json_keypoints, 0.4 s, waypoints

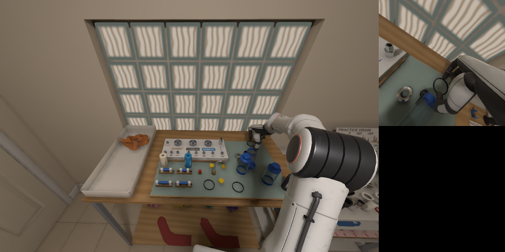R 747 -110 83, -1 -1 -100, 100 9 -1, 30, tips 22 31 157, 23 102 158, 9 63 92, -14 59 82, -31 59 74. Base. Camera 28 173 697, 80 16 -58, 19 -98 0
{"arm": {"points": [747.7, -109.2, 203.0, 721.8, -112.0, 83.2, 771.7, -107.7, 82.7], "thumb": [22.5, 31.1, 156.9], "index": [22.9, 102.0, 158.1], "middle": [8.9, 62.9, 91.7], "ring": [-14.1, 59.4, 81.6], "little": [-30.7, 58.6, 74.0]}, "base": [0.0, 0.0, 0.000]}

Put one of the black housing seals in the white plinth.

{"arm": {"points": [737.8, -10.6, 229.3, 718.5, -10.6, 109.6, 753.3, -10.6, 109.0], "thumb": [22.9, 35.0, 155.8], "index": [22.9, 98.2, 157.0], "middle": [8.9, 62.9, 91.6], "ring": [-14.2, 59.7, 81.5], "little": [-29.9, 58.3, 74.7]}, "base": [0.6, 0.6, 0.000]}
